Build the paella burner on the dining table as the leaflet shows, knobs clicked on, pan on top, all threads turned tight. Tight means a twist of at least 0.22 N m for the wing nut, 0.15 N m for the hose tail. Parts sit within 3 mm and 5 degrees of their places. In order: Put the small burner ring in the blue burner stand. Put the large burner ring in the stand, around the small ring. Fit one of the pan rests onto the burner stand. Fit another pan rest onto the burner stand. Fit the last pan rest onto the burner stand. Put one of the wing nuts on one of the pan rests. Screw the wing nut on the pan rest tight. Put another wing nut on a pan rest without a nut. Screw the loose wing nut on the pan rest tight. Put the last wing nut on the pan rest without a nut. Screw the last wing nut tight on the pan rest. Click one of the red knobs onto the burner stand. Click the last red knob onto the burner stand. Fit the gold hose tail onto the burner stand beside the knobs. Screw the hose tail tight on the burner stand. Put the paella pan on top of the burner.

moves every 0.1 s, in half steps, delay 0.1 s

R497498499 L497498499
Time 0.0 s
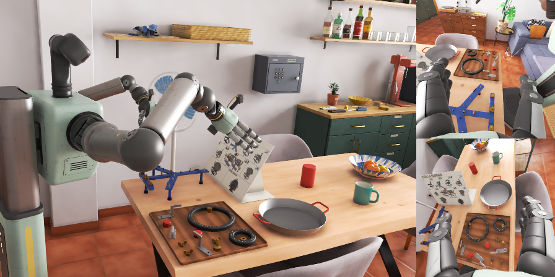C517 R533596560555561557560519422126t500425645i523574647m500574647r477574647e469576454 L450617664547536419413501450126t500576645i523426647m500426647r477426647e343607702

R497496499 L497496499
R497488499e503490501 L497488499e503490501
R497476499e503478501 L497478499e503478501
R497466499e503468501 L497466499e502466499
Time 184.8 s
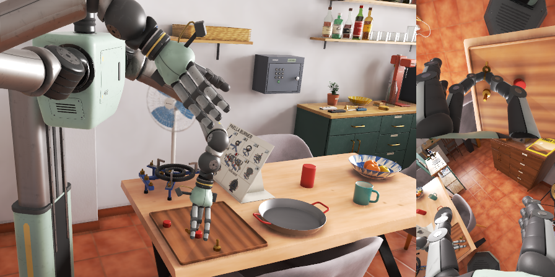C517 R511542437579561502488519403126t500425645i523574647m500574647r477574647e391524407 L499676545482596479479517596000t500507643i523417643m500493646r477419644e496578626

L500478566500536489500
L499480565500536489500
L499482565500536489500i500502501
L499484565501536491500
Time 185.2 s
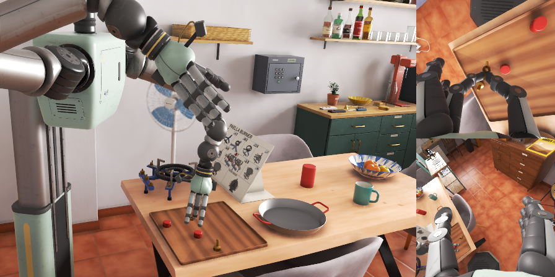C517 R511542438579561502488519403126t500425645i523574647m500574647r477574647e391524407 L499671559485598483507518598000t500507643i523420644m500493646r477422645e495571637

L500488566503536490500e492470541
L500488566503536490500e490470540
L500488568503536490500e486472542
L500490568503536490500
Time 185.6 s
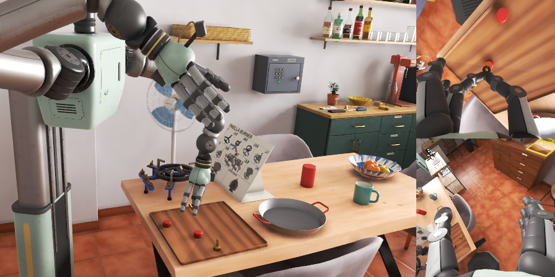C517 R511542437579561502488519403126t500425645i523574647m500574647r477574647e391524407 L500667575489599488538515591000t500507643i523422645m500493646r477422645e492564649

L498492567503536492500
L500492566503536492500
L500492566503536492500
L500494566504536494500
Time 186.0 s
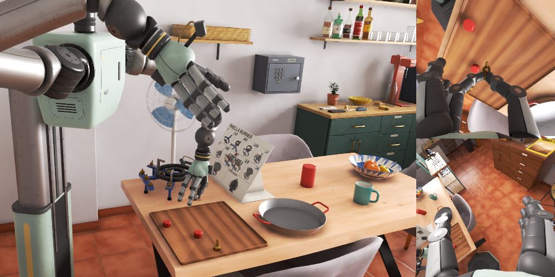C517 R511542437579561502488519403126t500425645i523574647m500574647r477574647e391524407 L500666588493599492560511579000t500507643i523422645m500493646r477422645e489560656

L500494568504538494500
L499494569504538494500
L498494567504536494500e473478536
L500496566506536493500e473476536
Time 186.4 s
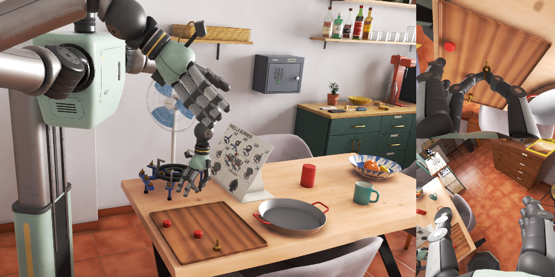C517 R511542437579561502488519403126t500425645i523574647m500574647r477574647e391524407 L501665604496600497582505557000t500507643i523422645m500493646r477422645e481555667

L500496568506536493500
L500496566505536496500
L499496569507538495500
L500496566507538495500
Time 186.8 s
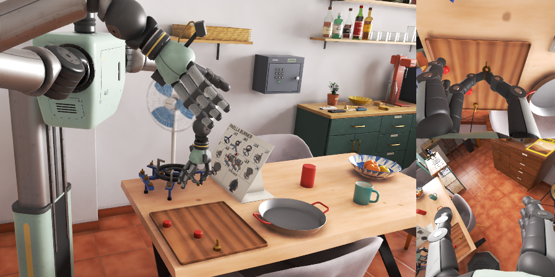C517 R511542437579561502488519403126t500425645i523574647m500574647r477574647e391524407 L501664619500600501595500532000t500507643i523422645m500493646r477422645e473552675

L500498566507536497500
L500498568507536497500
L500498566507536497500t500469478m500549453
L500498566507538497500
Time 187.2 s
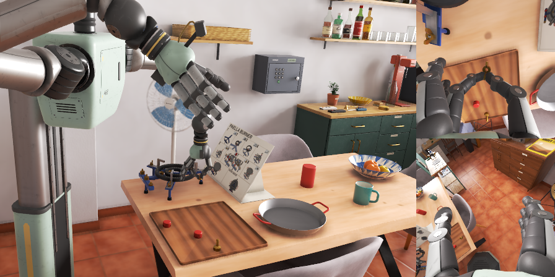C517 R511542438579561502488519403126t500425645i523574647m500574647r477574647e391524407 L501664632503600505600497508000t500507643i523422645m500493646r477422645e467550680

L500500566507538497500
L498500567509536496500
L500500566510536498500e467490519
L500500566508538499500e467490515
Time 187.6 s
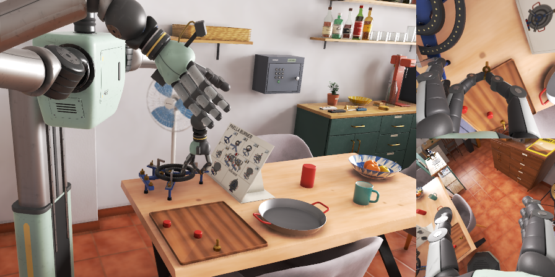C517 R511542438579561502488519403126t500425645i523574647m500574647r477574647e391524407 L502664646507599510598495480000t500507643i523422645m500493646r477422645e458548685

L500500566508536499500e465490515
L498502567511536500500
L500502566511536500500
L498502567511538500500
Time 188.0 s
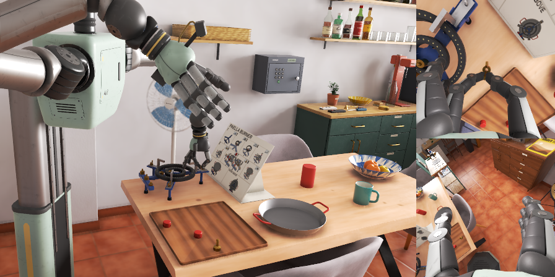C517 R511542438579561502488519403126t500425645i523574647m500574647r477574647e391524407 L502664661510599514589497454000t500507643i523422645m500493646r477422645e450546689

L500504566511538500500
L500504566511536502500
L499506565511534502500
L499508565513536501500
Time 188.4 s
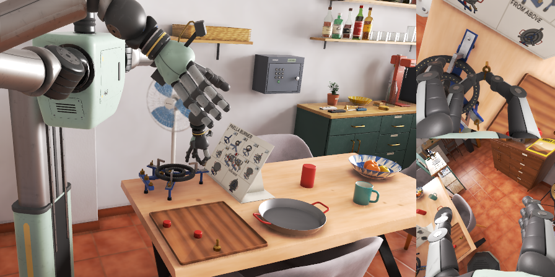C517 R511541438579561502488519403126t500425645i523574647m500574647r477574647e391524407 L503665676514597518572503431000t500507643i523422645m500493646r477422645e443546691

L499510565513536501500
L499512560511534502500
L498524550510528503500
L498534535507522502500
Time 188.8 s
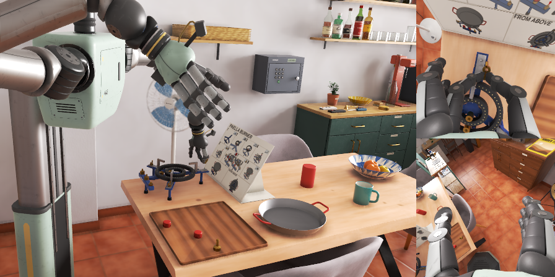C517 R511542438579561502488519403126t500425645i523574647m500574647r477574647e392524407 L503668690517596522552510415000t500507643i523422645m500493646r477422645e439546692

L499524515504512500500
L499506503t500469479m500549452
L497498499
hold
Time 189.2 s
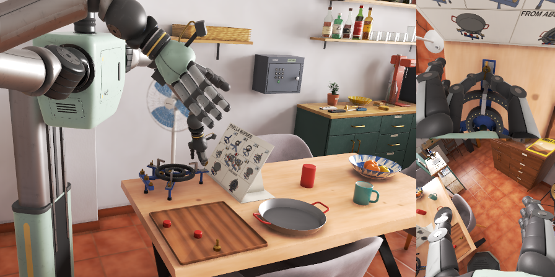C517 R511542438579561502488519403126t500425645i523574647m500574647r477574647e392524407 L503673695519595524542514411000t500507643i523422645m500493646r477422645e441548692

hold
hold
hold
L499498496
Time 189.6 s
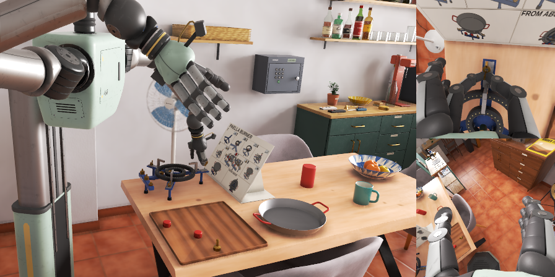C517 R511542438579561502488519403126t500425645i523574647m500574647r477574647e392524407 L503673695519595524543514411000t500507643i523422645m500493646r477422645e441547692

hold
L497498499500502500500
hold
hold
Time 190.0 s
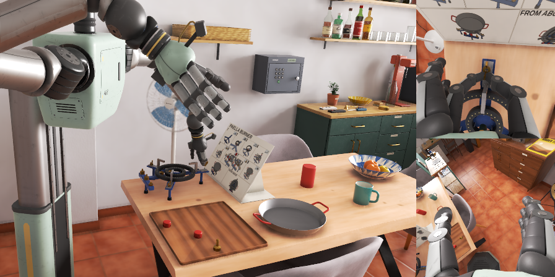C517 R511542438579561502488519403126t500425645i523574647m500574647r477574647e392524407 L503673694519595524542514410000t500507643i523422645m500493646r477422645e441547692

L499502498
L499506496502500499500
L499506496
L497504499
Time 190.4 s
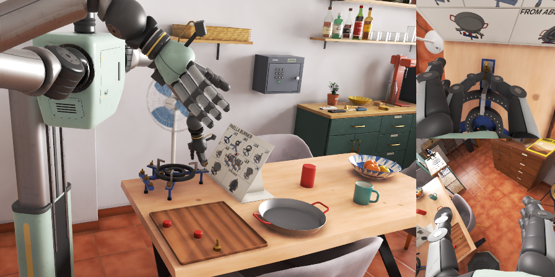C517 R511542438579561502488519403126t500425645i523574647m500574647r477574647e392524407 L503674694519595524542515410000t500507643i523422645m500493646r477422645e442548692

L497504499
L497504499
L498504501m500549451
L498504501
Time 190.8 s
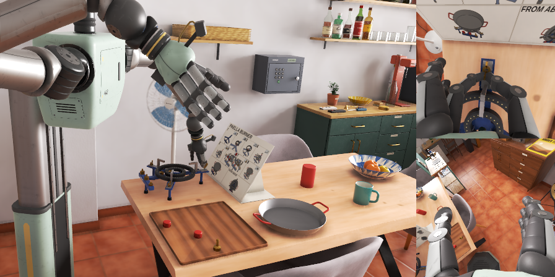C517 R511542438579561502488519403126t500425645i523574647m500574647r477574647e392524407 L503675694519595524542515410000t500507643i523422645m500493646r477422645e442548691

hold
L499502498
L497504499
L497506499
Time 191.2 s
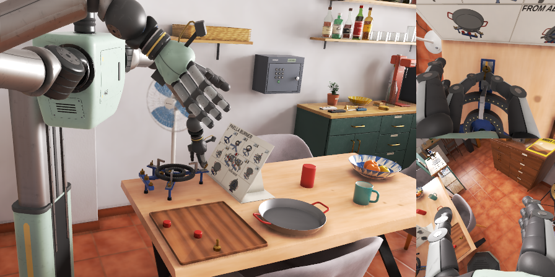C517 R511542438579561502488519403126t500425645i523574647m500574647r477574647e392524407 L503676694519595525542515411000t500507643i523422645m500493646r477422645e443549691

hold
hold
hold
hold
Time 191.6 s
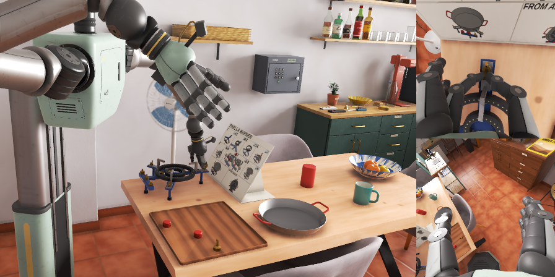C517 R511542438579561502488519403126t500425645i523574647m500574647r477574647e392524407 L503677694519595525542515410000t500507643i523422645m500493646r477422645e444549691

Lt500476486m500542466
L497496499t500492496m500517491
Lt500501500m500500501
Lm500499500
hold
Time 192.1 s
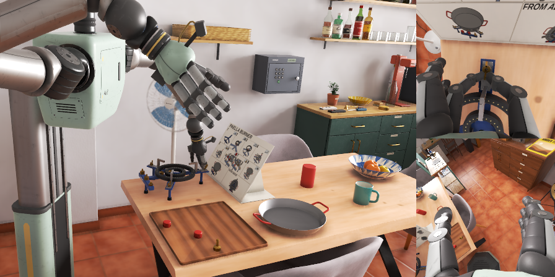C517 R511542438579561502488519403126t500425645i523574647m500574647r477574647e392524407 L503677694519595524542515410000t500509644i523422645m500492647r477422645e443549691

L498494501t500500499m500500499
L498476501499500503500t500502499m500499499
L498458501496500506500t500508500i500492496m500494499r500492496
L503466503487498516500t500510501i500486492m500492499r500486492
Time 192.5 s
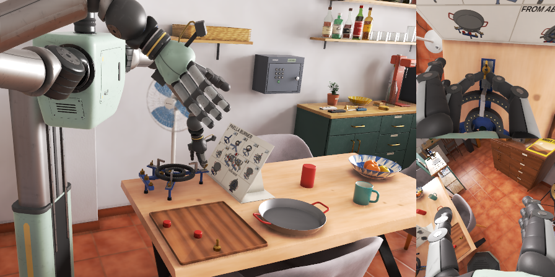C517 R511542438579561502488519403126t500425645i523574647m500574647r477574647e392524407 L503673694518596524542514410003t500510643i523422645m500490647r477422645e442548692

L507484506479498523500t500507501i500486492m500495500r500485491
L511494506477500528500t500503501i500487491r500487491
L511498506477500528500i500488491r500488491
L511500506477498528500r500491493
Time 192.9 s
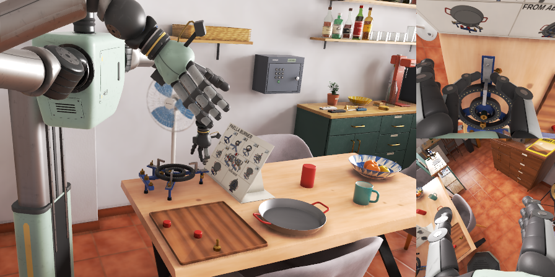C517 R511542438579561502488519403126t500425645i523574647m500574647r477574647e392524407 L504670695501600509540508409016t500518644i523405635m500484646r477406635e447548690

L507500506480492525500i500494495r500494495
L504496500491460516500
L497496499505424507500
L496498500512406504500
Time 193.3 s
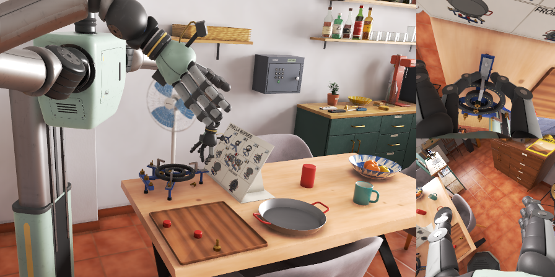C517 R511542438579561502488519403126t500425645i523574647m500574647r477574647e391524407 L506670696486599497558506419016t500518645i523398629m500484646r477398630e460550684

L496498501514404503500
L500498500514404503500
L500500500514404503500
L500500500514404503500
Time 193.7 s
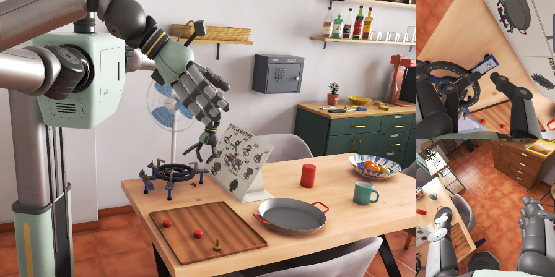C517 R511541438579561502488519403126t500425645i523574647m500574647r477574647e391524407 L506670696486599497598514488016t500518645i523397629m500484646r477398629e459553684

L497498499512404504500
L496496500511406502500
L496498501514404503500
L498498501514404503500
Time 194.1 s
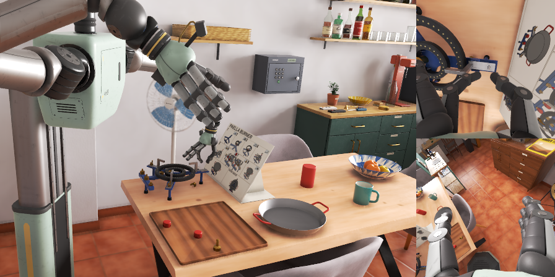C517 R511542438579561502488519403126t500425645i523574647m500574647r477574647e391524407 L506670696486599497586514549016t500518645i523397629m500484646r477398629e458554685

L499498498512404504500e503502497
L497498499512404504500
L501500497510412505500
L500502500501446513500
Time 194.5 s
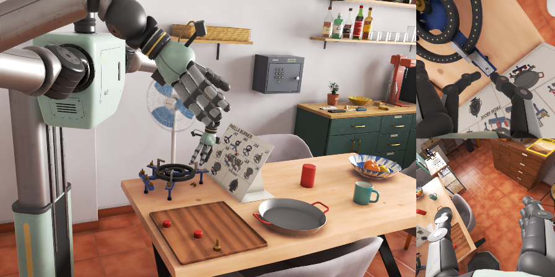C517 R511542438579561502488519403126t500425645i523574647m500574647r477574647e391524407 L506670696485599497531508595016t500518645i523397629m500484646r477398629e458555685

L501502504489482517500
L504502500491496510500
hold
hold
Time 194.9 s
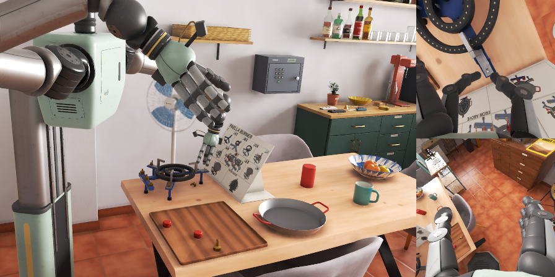C517 R511542438579561502488519403126t500425645i523574647m500574647r477574647e391524407 L507671696478597490515513598016t500518645i523397629m500484646r477398629e465560679

hold
L496496500
hold
L502492493501504502500
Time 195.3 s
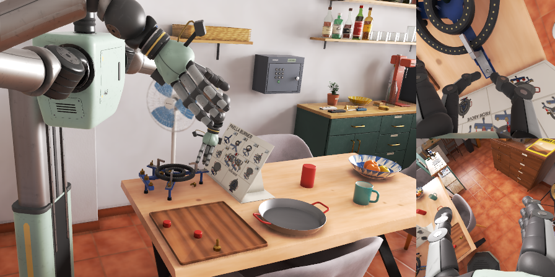C517 R511541438579561502488519403126t500425645i523574647m500574647r477574647e391524407 L506671696478597490515513598016t500518645i523397629m500484646r477398629e465559679

L502482482503510503500
L502486465507518506500
L503508452508528510500
L504528443509532512500
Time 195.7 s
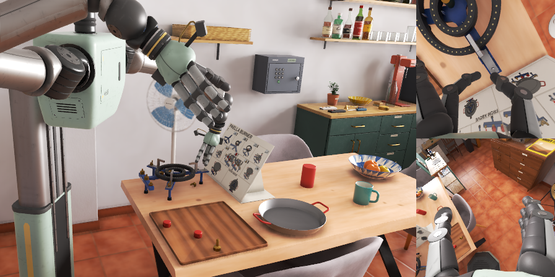C517 R511541438579561502488519403126t500425645i523574647m500574647r477574647e391524407 L507670690473596497527511596016t500518645i523397629m500484646r477398629e468559678

L506536442509534512500
L505538447509534514500
L505542447508532514500e557528437
L504546449506532515500e562528427
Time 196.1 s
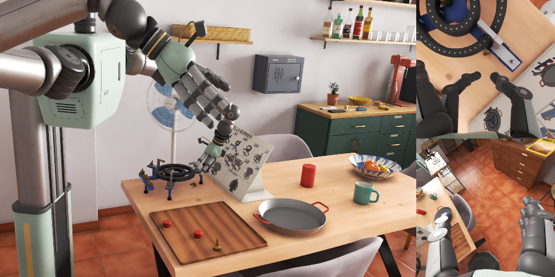C517 R511542438579561502488519403126t500425645i523574647m500574647r477574647e391524407 L508679678464593511550509586016t500518645i523397629m500484646r477398629e478564667

L504546455506532517500
L503550463506530517500
L500554472505528518500
L500542483503522514500
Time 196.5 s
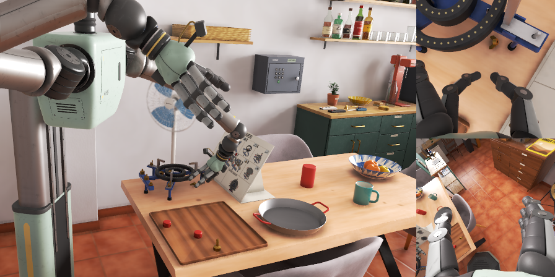C517 R511542438579561502488519403126t500425645i523574647m500574647r477574647e391524407 L509688671457588522565512575016t500518645i523397629m500484646r477398629e487572653

L499518492
hold
hold
hold
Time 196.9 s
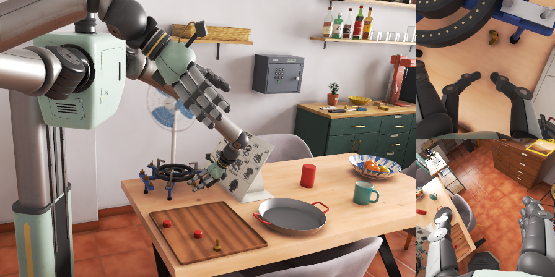C517 R511542437579561502488519403126t500425645i523574647m500574647r477574647e391524407 L509692669455585526570515570016t500518645i523397629m500484646r477398629e490579642

hold
L503484501496502491500
L507472502491502482500
L513476506486500475500
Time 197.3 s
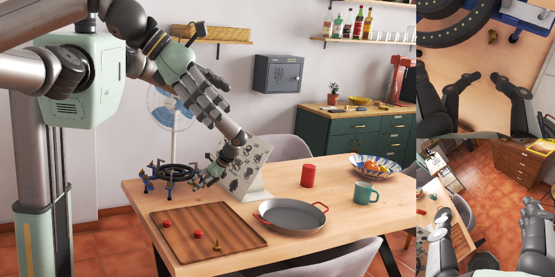C517 R511542437579561502488519403126t500425645i523574647m500574647r477574647e391524407 L510690669461589524571512569016t500518645i523397629m500484646r477398629e487573652

L515486505482500470500
L519492504482500469500
L520494503481500467500
L522496502481500467500
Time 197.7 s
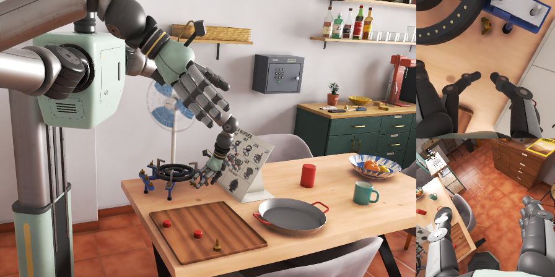C517 R511541438579561502488519403126t500425645i523574647m500574647r477574647e391524407 L514688670479597513573506568016t500518645i523397629m500484646r477398629e479566666

L521498505482500469500
L519500504482500469500
L519500504481500467500
L517504504481500467500
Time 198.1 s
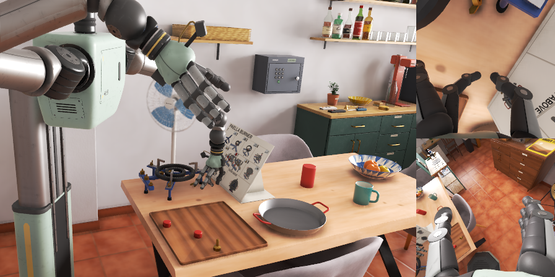C517 R511542438579561502488519403126t500425645i523574647m500574647r477574647e391524407 L520688670503600500573498568016t500518645i523397629m500484646r477398629e467563677

L517506504482508469500
L510504503494538479500
L500502500510570486500
L499500498517584489500e507488497
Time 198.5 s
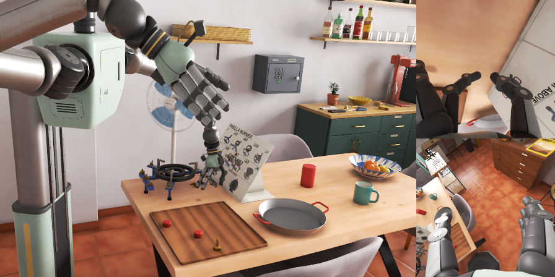C517 R511541438579561502488519403126t500425645i523574647m500574647r477574647e391524407 L523689670520597489588487546016t500518645i523397629m500484646r477398629e459562683

L499498498519588488500
L499498498520588490500
L496500501518580491500
L498498501510550494500
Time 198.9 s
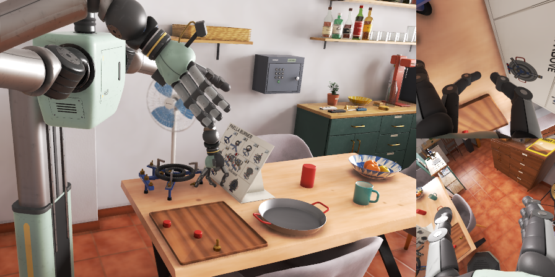C517 R511542438579561502488519403126t500425645i523574647m500574647r477574647e391524407 L523689670520597489596478482016t500518645i523397629m500484646r477398629e461560682

L496498501504518499500
hold
hold
L490502502
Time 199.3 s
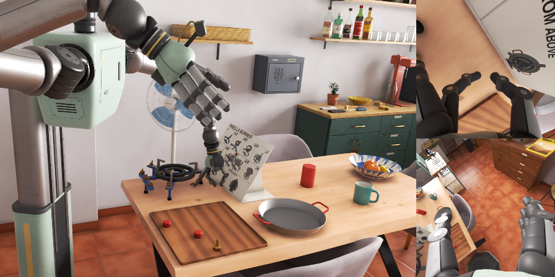C517 R511542438579561502488519403126t500425645i523574647m500574647r477574647e391524407 L523689670520597489594478474016t500518645i523397629m500484646r477398629e461559682

L482506503
L478508504501498497500
L480508503
L487506501
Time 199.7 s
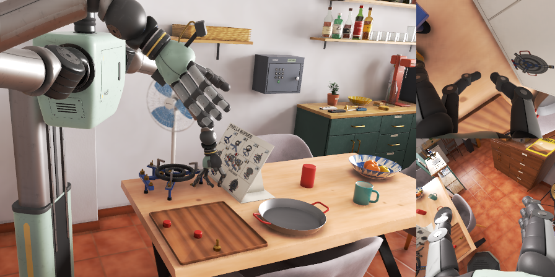C517 R511542438579561502488519403126t500425645i523574647m500574647r477574647e391524407 L520691671521597490594477475016t500518645i523397629m500484646r477398629e459560683

hold
hold
L498498501
hold
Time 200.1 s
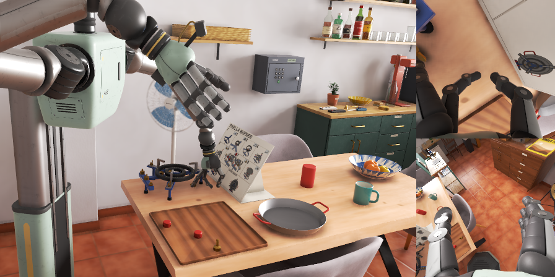C517 R511542438579561502488519403126t500425645i523574647m500574647r477574647e391524407 L519692671521597490594477475016t500518645i523397629m500484646r477398629e459560683

hold
hold
L498498501
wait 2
L496500501
L494504500
L492506501
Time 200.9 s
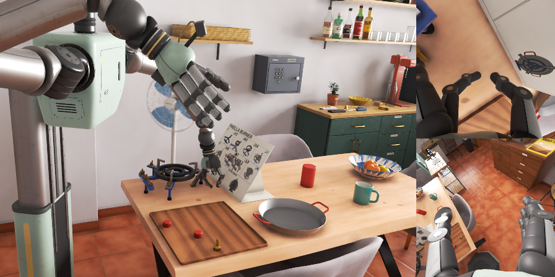C517 R511542438579561502488519403126t500425645i523574647m500574647r477574647e391524407 L518692671521597490594477475016t500518645i523397629m500484646r477398629e458560683

L494506500
L496506500
L497506499
L499506498
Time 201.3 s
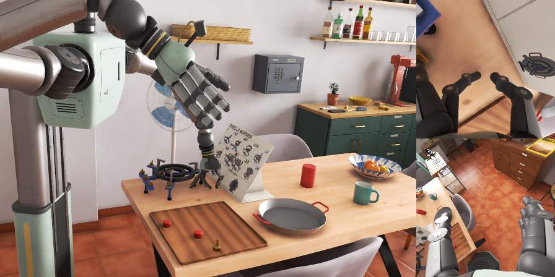C517 R511542438579561502488519403126t500425645i523574647m500574647r477574647e391524407 L517694671521597490594477475016t500518645i523397629m500484646r477398629e458561683

L500504500
L498504501
L498504501
L498504501
